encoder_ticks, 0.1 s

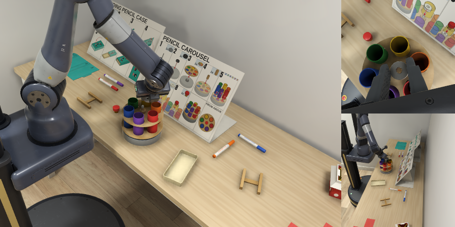R joints 45 27 109 41 60 -131, 376 -132 183, 30 50 -81, 86 -51 0, 27. Torso joints 538. Base. Camera -305 -831 907, 59 50 -63, 69 -72 7
2556,2360,3293,2516,2734,563,27,538,0,0,2048

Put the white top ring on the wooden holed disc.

2528,2360,3334,2541,2698,548,21,538,0,0,2048
